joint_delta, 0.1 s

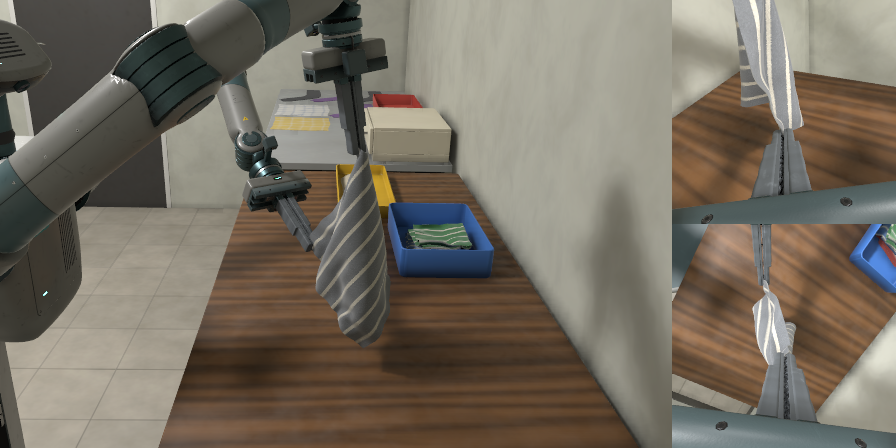R joints 129 3 -99 58 -61 100 -60, 648 25 402, 16 0 -99, 89 43 14, 2. L joints 138 47 -146 134 4 -12 -75, 569 107 187, 51 -70 -50, -81 -58 0, 2. Torso joints 568. Base. Camera 613 -1010 676, 0 93 -37, 100 1 2

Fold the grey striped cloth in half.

R496500496497495494504498 L554469481522683474398499 B500500500
